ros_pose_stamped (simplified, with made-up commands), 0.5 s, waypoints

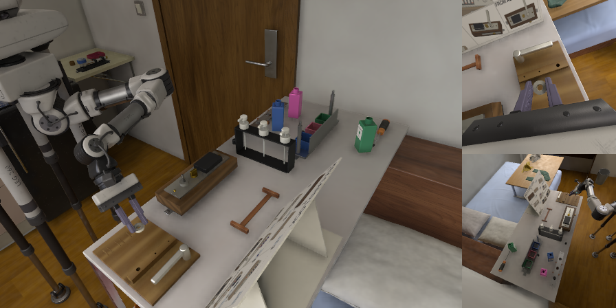R 686 -204 92, 57 -24 -78, -39 -92 0, 26. Base. Camera 1146 -582 679, -34 73 -59, 93 37 -7
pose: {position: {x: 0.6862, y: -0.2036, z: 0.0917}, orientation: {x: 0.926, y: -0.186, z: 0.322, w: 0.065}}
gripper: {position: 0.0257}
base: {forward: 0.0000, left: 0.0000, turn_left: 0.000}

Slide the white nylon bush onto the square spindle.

pose: {position: {x: 0.6920, y: -0.0910, z: 0.1210}, orientation: {x: 0.942, y: -0.075, z: 0.326, w: 0.024}}
gripper: {position: 0.0007}
base: {forward: -0.0001, left: 0.0000, turn_left: 0.000}
